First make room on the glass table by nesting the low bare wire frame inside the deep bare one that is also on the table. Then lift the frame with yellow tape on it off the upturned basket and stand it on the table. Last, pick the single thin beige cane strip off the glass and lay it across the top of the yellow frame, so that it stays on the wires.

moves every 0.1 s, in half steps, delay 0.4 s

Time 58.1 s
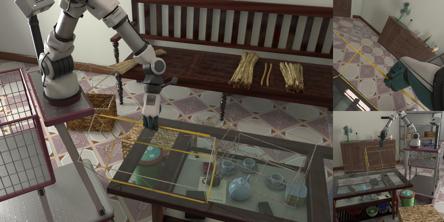C534 R489692508501600507486507401000t515548622i522553625m505547624r488543620e427567540

hold
hold
R498492501
hold
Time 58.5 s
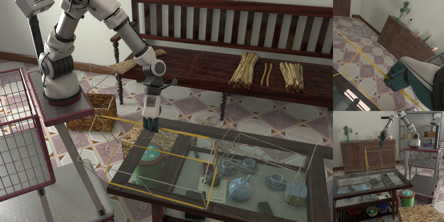C534 R489692508501600507485507401000t515548622i522553625m505547624r488543620e427567540

hold
hold
R503504505
R510514511e518516488
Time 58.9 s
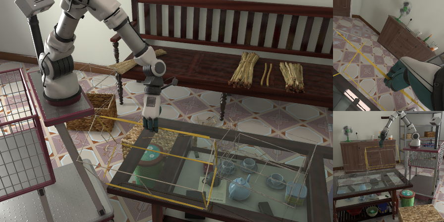C534 R489692508501600507485507401000t515548622i522553625m505547624r488543620e427567540

R513520514
R512522511500498500500
R506522508
R504524507
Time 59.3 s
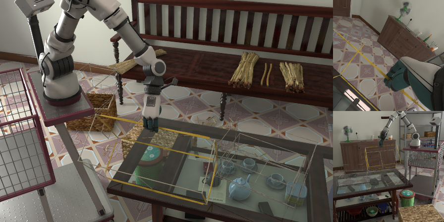C534 R489693508501600507485507401000t515548622i522553625m505547624r488543620e427567540

R507520522
R510516540
R514512557
R518508565
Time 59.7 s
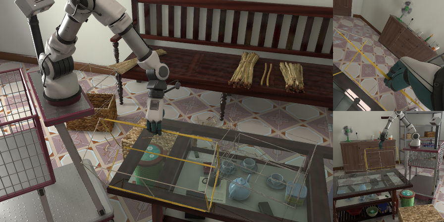C534 R492699510501600507486507401000t515548622i522553625m505547624r488543620e433572538

R517506562
R513504547
R506502526
R501498511
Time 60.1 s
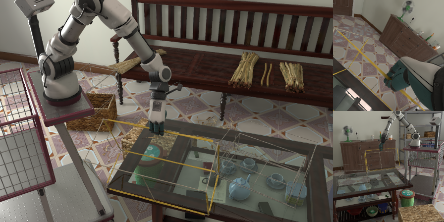C534 R495703519501600507486507401000t515548622i522553625m505547624r488543620e439574542

hold
hold
R506494518
R515496539501498498500
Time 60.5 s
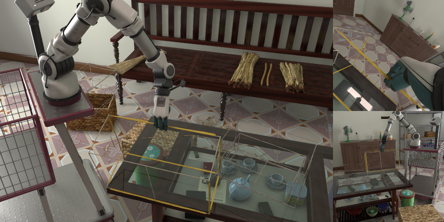C534 R498705528501600507486507401000t515548622i522553625m505547624r488543620e441575544

R519504555
R518512558
R517518560
R516520558e536528513
R514522551
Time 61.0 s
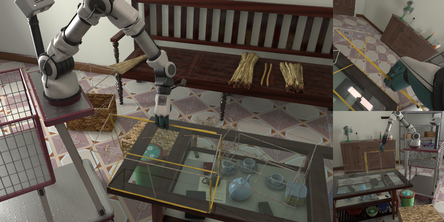C534 R500705533501600507487507401000t515548622i522553625m505547624r488543620e444576546

R512520542
R509518536
R506516526
R505512522
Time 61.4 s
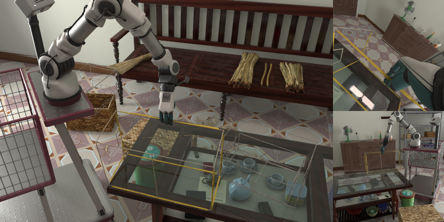C534 R504709544501600507487507401000t515548622i522553625m505547624r488543620e449580549

R503510519
R501504511
hold
hold
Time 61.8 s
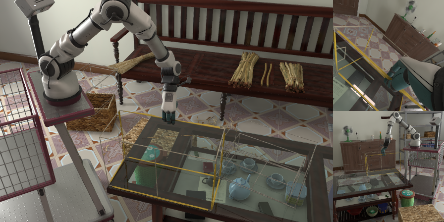C534 R506714551501600507487507401000t515548622i522553625m505547624r488543619e455584552

hold
R498496501t502517492i498489496m500495498
Rt499500500i500499500m500499500
Rt500498500i500502500m500502500r500502500
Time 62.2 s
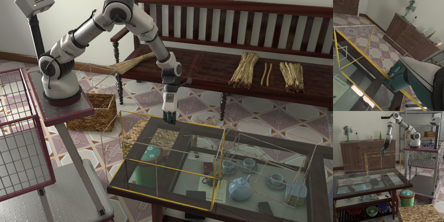C534 R507716554501600507487507401000t515548622i522553625m504547624r488543619e456586553

Rt500496500i500503500m500505500r499505501
Rt500489500i500511500m500516502r499515501
Rt499483501i500511499m500518502r499519502
Rt499483502i499509500m500513501
Ri499504500m500507500r500511501
Rm500503499r500507500
Rr500505500
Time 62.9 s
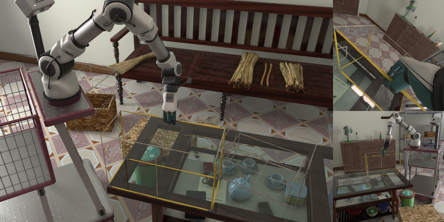C534 R507716554501600507487507401000t516544622i522558626m504552624r488548620e456586553

Rt500499500m500501500
Rt500499500
hold
hold
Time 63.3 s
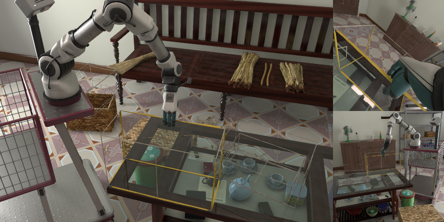C534 R507716554501600507487507401024t515528624i521567626m504567625r487566621e456586553

R498478493
R497458489
R496438491
R495428495
R497430497
R498444499
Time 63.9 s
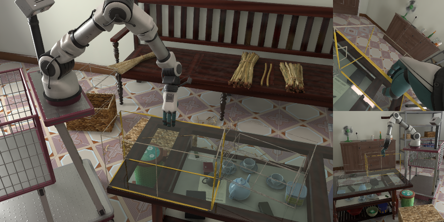C534 R507714553501600507487507401026t515527624i521567626m504568626r487568621e454583553

R498466501
hold
R498496499
hold
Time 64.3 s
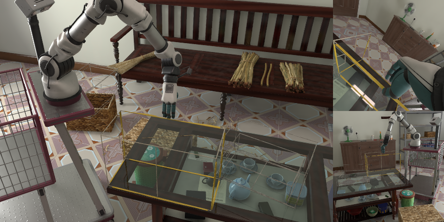C534 R507700552501600507487507401026t515527624i521567626m504568626r487568621e446575554

hold
hold
Rt500498500i500502500m500499499
Rt500491502i499511502m500491494r500495498
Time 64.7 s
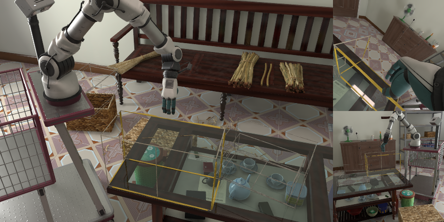C534 R507698552501600507487507401026t515527624i521567626m504568626r487568621e445574554

Rt500477502i497525502m501481478r501480485
Rt500469500i495530500m501479463r502473467
Rt500470497i495527496m501487460r503479457
Ri498516496m500494473r502490463
Ri498508498m501498486
Rm501499494r500501490
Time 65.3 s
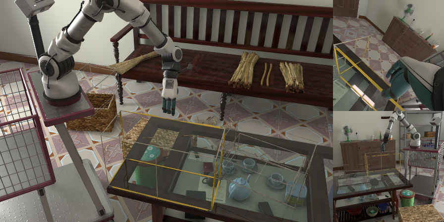C534 R507698552501600507487507401035t515518626i520578628m505558618r487561618e445574554

Rr500501495
R500496515500498500500t500515501i499489501
R507492537500496500500i500488501
R510498563502494501500t500514498i500487500
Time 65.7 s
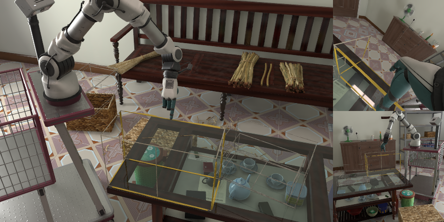C534 R507698552501600507487507401071t515489623i516605624m506543577r490539570e445574554

R510510581504492499500t500509493i500489490
R505532592502490499500t501511486i500487484
R496554586500492500500t501510485i501489484e548540529
R489570574500494500500t501511488i501490490
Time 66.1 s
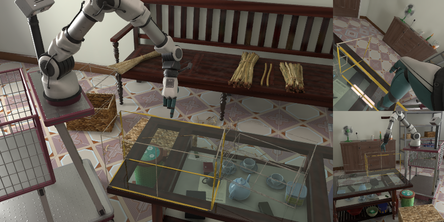C534 R508697557501600507488507401052t515502624i515594625m507544575r490540567e447575557

R487580567500494500500t501512494i501490497
R485582566498494499500i501489500
R483582564498496499500t501511499i501490500
R483582564498496499500t501507500i501495500
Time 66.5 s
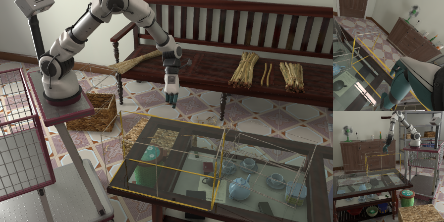C534 R509706574500600509494509401031t516514610i516578609m507544575r490540566e456582563

R486582562498496499500i501497500
R485582564498496499500t500495500i501496499m500500499r500500499
R486582562498496499500t500502497i502490495m500500497r500500497
R484584560498496499500t500501500i499500500m499500500r500500499e536580551
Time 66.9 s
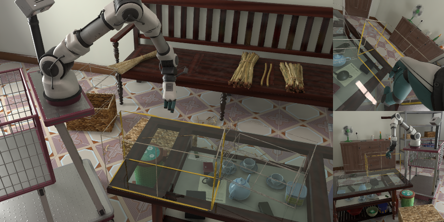C534 R506722586500600508498508400015t517525606i517567608m507544575r490540566e465591570

R486582554498494499500i499503501m500500501r500500501e531580549
R486586554498494499500e528584553
R487586550498494499500
R488588545498494499500
